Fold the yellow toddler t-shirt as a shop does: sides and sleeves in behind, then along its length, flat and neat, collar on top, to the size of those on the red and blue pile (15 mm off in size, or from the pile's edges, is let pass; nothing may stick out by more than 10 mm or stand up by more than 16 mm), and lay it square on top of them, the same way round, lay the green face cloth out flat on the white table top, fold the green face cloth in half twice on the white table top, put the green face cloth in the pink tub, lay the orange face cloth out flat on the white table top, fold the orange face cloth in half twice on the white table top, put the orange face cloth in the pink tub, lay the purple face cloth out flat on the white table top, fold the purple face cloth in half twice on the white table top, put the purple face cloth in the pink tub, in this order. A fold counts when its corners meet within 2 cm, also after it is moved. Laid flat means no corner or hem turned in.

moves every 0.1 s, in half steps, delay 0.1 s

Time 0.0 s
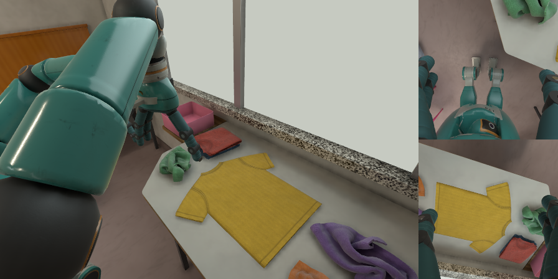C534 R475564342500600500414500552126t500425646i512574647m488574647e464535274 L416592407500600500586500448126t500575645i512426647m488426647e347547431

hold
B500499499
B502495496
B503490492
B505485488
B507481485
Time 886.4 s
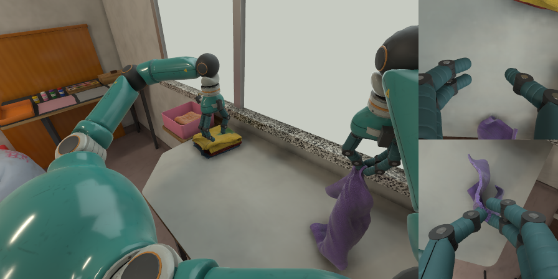C534 R576578335517597515590490456000t500492647i512506648m488504648e549562265 L499601411506600493577500564042t500530645i512471646m488471647e428556441

R482490517e496488507
R485490515502500498500
R487492516
R487494514
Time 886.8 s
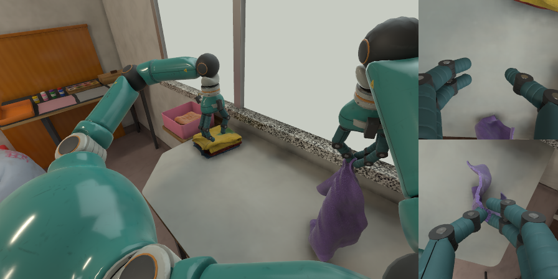C534 R573576338519597515589490456000t500492647i512506648m488504648e548559267 L499601411506600493577500564042t500530645i512471646m488471647e428556441

R487494512
R493496507e498492502
hold
hold
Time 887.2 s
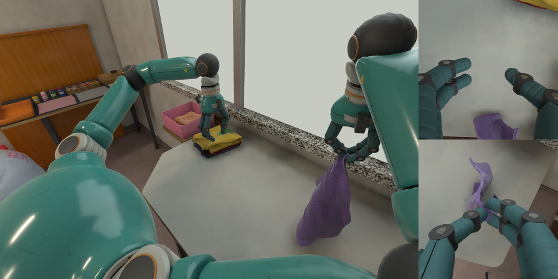C534 R570575341519597516589489456000t500492647i512506648m488504648e548558269 L499601411506600493577500564042t500530645i512471646m488471647e428556441

R500500500
hold
hold
hold
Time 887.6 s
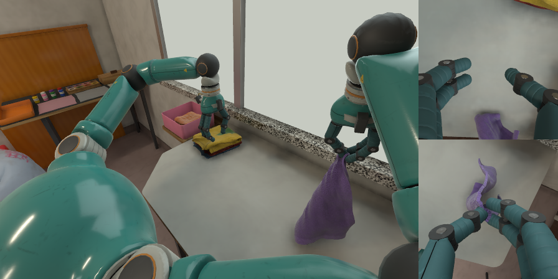C534 R570575341519597516589490456000t500492647i512506648m488504648e548558269 L499601411506600493577500564042t500530645i512471646m488471647e428556441

hold
hold
hold
hold
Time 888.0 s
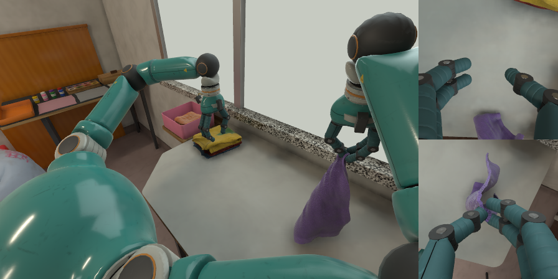C534 R570575341519597516589490456000t500492647i512506648m488504648e548558269 L499601411506600493577500564042t500530645i512471646m488471647e428556441

hold
hold
hold
hold
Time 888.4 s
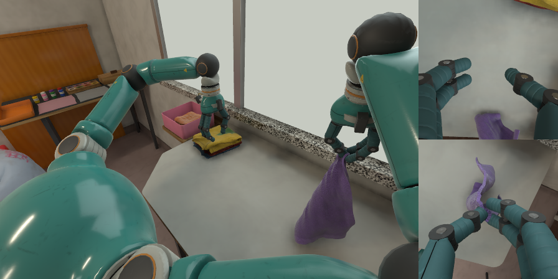C534 R570575341519597516589490456000t500492647i512506648m488504648e548558269 L499601411506600493577500564042t500530645i512471646m488471647e428556441

hold
hold
hold
R495498505 L500500500500502500500
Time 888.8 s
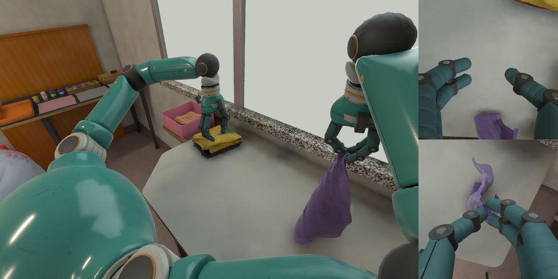C534 R570575341519597516589490456000t500492647i512506648m488504648e548558269 L499601411506600493577500564042t500530645i512471646m488471647e428556441

R488498508 L502500500500506500500
R482498511 L502502502500508500500
R481498513 L502502502500508500500
R481498513500502500500 L502500500500508498500
